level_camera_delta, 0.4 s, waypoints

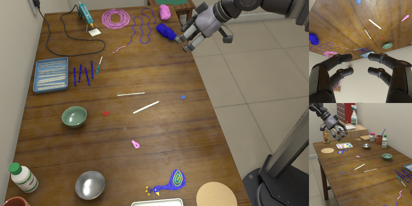R 93 500 688, -60 76 24, -39 -2 -92, 33, tips 18 -25 131, 18 24 131, -18 25 131, -18 -25 131. Camera 1521, 1 77 64, 100 -1 0

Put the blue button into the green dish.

R500591498502497500501t500500499i500501501m500500501r500500501
